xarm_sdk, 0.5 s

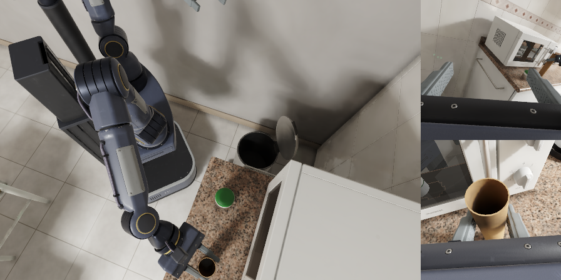R 74 -689 1062, 43 -68 -59, -84 -53 0, 41. L 410 41 1173, 25 -97 -7, -93 -26 27, 110. Camera 85 -652 1782, 18 36 -92, 91 -42 1
right.set_servo_cartesian([74.3, -688.6, 1062.0, -179.7, -54.2, -57.9])
right.set_gripper_position(314)
left.set_servo_cartesian([409.9, 41.2, 1172.7, 104.4, -73.7, 0.5])
left.set_gripper_position(850)

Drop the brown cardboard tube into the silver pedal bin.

right.set_servo_cartesian([80.2, -651.9, 1125.1, -179.6, -54.4, -56.1])
right.set_gripper_position(301)
left.set_servo_cartesian([409.8, 41.1, 1172.7, 104.3, -73.7, 0.6])
